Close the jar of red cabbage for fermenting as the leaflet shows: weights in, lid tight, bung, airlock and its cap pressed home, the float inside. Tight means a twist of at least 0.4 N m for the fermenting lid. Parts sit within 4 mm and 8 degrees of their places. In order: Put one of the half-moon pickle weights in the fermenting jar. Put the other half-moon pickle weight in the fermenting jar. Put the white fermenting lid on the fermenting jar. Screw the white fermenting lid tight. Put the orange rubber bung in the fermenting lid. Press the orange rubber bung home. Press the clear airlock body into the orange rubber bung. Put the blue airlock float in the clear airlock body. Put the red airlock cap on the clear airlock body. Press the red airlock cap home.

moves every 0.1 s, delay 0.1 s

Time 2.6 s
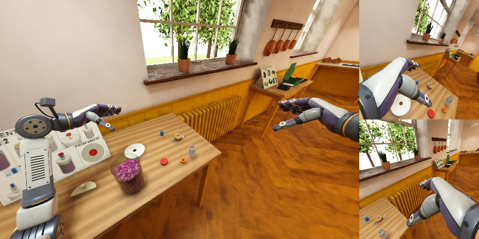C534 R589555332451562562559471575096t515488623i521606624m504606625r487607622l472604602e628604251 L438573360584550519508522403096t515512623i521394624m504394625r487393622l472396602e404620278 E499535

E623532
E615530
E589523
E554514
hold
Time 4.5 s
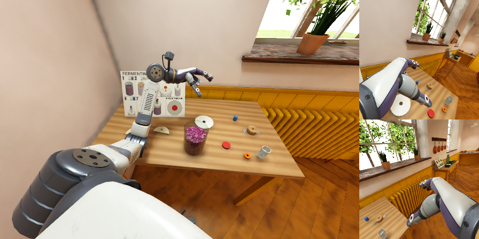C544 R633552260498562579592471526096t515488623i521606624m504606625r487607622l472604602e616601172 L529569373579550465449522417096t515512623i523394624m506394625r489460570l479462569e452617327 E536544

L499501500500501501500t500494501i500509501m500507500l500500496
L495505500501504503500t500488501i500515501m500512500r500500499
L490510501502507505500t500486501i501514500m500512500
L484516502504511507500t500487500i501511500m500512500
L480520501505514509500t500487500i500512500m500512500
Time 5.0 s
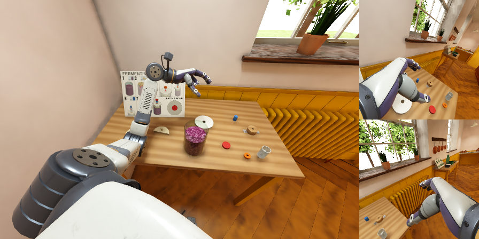C544 R633552260498562579592471526096t515488623i521606624m504606625r487607622l472604602e616601172 L527571373575554461444521420079t515501624i523409625m506405625r490460566l478461560e450615328 E536544

L479522501506515510500t500487500i500513500m500512500
L480521500507515510500t500487500i500512500m500512500
L479522500508516510500t500489500i500507500m500512500
L479522500508515509500t500491500i500505500m501507500
L479522500508515509500t500498500i500504500m501505500
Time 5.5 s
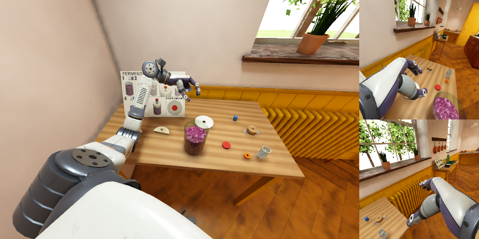C544 R633552260498562579592471526096t515488623i521606624m504606625r487607622l472604602e616601172 L515583373552570451421517441042t515482624i524426625m506424625r490460566l478461560e442611330 E536544

L479522500509516508500t500498500m500503500
L479521500509515507500t501492498i499505499m500506498r500500499l501499499e481489503
L479523499510515507500t500499500i500501500m500501500r499500500l501500500e476487502
L479522499510515507500t500491498i500504499m500504499r500500499l500500499e473485501
L479522498511516506500t499503501i500498501m500499501r500500501l500500501e478488499
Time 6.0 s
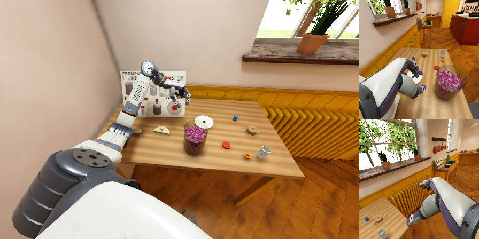C544 R633552260498562579592471526096t515488623i521606624m504606625r487607622l472604602e616601172 L503595373528584453406513467027t516474624i523432625m506431624r490460566l479461559e433606332 E536544

L479522499511515505500e480491497
L479523498511515504500t500505501m500498501e479490497
L479523498511515504500i500499500e480492495
L479523498511515503500
L479524498512516502500
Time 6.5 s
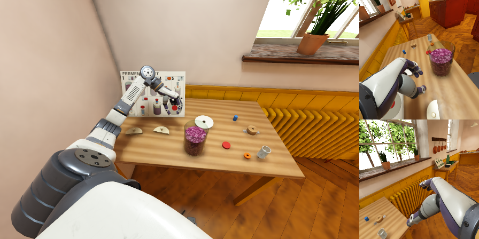C544 R633552260498562579592471526096t515488623i521606624m504606625r487607622l472604602e616601172 L491608372508594466400508496031t515477624i523430626m506430625r490460567l479461560e422600330 E536544

L479524498512516502500
L479524498512515501500
L479524498512515500500
L480525498512515499500
L482525498511515499500
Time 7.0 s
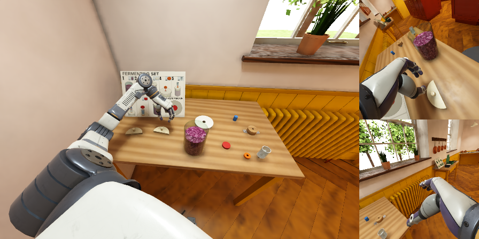C544 R633552260498562579592471526096t515488623i521606624m504606625r487607622l472604602e616601172 L480621372499599486403503525032t515477624i523430626m506430625r490460567l479461560e415601325 E536544

L487520498508511499500
L493514499506507499500
L497508500503504499500
L499504500501502500500
hold
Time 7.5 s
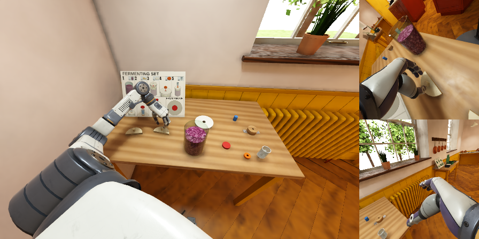C544 R633552260498562579592471526096t515488623i521606624m504606625r487607622l472604602e616601172 L474630372500600500410500543032t515477624i523430626m506430625r490460567l479461560e411602321 E536544

hold
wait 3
L500507501
L500514502
L500519502
L500518501
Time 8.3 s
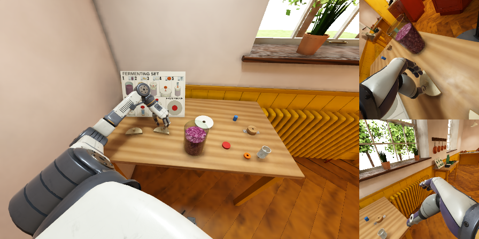C544 R633552260498562579592471526096t515488623i521606624m504606625r487607622l472604602e616601172 L474633372500600500410500543032t515477624i523430626m506430625r490460567l479461560e411603320 E536544

L500513500
L500507500
hold
L500501500
hold
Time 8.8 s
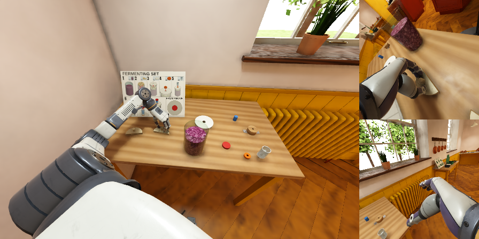C544 R633552260498562579592471526096t515488623i521606624m504606625r487607622l472604602e616601172 L474639372500600500410500543032t515477624i523430626m506430625r490460567l479461560e412605319 E536544

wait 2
Lt500495500i500506500m500505500
hold
Lt500495500i500506500m500506500
Lt500496500i500506500m500506500
Lt500496500i500506500m500506500
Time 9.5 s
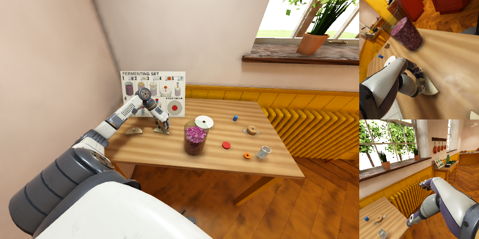C544 R633552260498562579592471526096t515488623i521606624m504606625r487607622l472604602e616601172 L474639372500600500410500543020t515472624i523436626m506436626r490460567l479461560e412605319 E536544

Lt500496500i500506500m500506500
Lt500496500i500506500m500506500
Lt500501500i500506500m500506500
Lt500501500i500502500m500506500
Lt500495499i500503499m500502499r500500499l500500499
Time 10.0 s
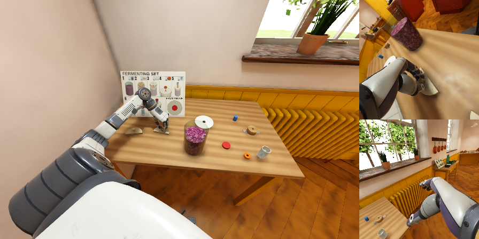C544 R633552260498562579592471526096t515488623i521606624m504606625r487607622l472604602e616601172 L474639372500600500410500543010t515470625i524444626m507444626r490460567l479461560e412605319 E536544

Lt501488497i499504498m500502498r500500497l500500498
Ll501500497
Lr500500497
Lm499503498r500500497l501499497
Lm499504498r500500497
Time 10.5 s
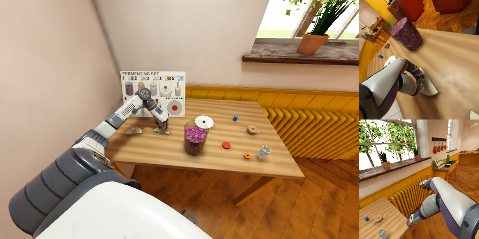C544 R633552260498562579592471526096t515488623i521606624m504606625r487607622l472604602e616601172 L474639372500600500410500543008t515468624i524444626m507444626r490460563l479461557e412605319 E536544

Li499505498r500500497l500500498
Lr500500497l500500498
L500495500t501490497l500500498
L500487500500501500500r500499497l500499498
L504473498500504500500l500499498
L511459494500508500500i499506498m500504498e501483515
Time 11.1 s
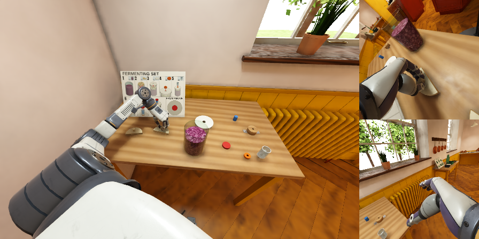C544 R633552260498562579592471526096t515488623i521606624m504606625r487607622l472604602e616601172 L474637372500600500410500544008t515467624i524444626m506444625r490460558l479460553e411604320 E536544

L517451491500511500500t501489497m500505498r500499499l500499499e502475520
L521450488500512500500i498507498l500499499e502469523
L523451487500512500500r499499499e505469523
L524453486500512500500t502489497r499499499e512473523
L526454485500512500500e516475522
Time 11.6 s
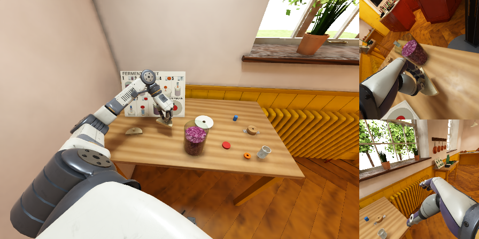C544 R633552260498562579592471526096t515488623i521606624m504606625r487607622l472604602e616601172 L482613368500600500420499559008t515467624i524444626m506445626r490458556l478458551e413591330 E536544

L529456485499512499500e518473522
L531458483499512499500e522473522
L535462481500511500500e528478521
L540471478500511500500e532482519
L544482476499512500500e538489517
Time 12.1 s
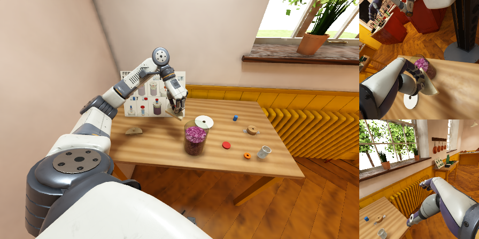C544 R633552260498562579592471525096t515488623i521606624m504606625r487607622l472604602e616601172 L498591359500600501434499575008t515467624i524444626m506445625r490458556l478458551e424578342 E536544

L546495475499512500500e537491514
L546508475500512499500e536499510
L537516479500510499500e531505506
L523519486500508499500
L511515494500505499500
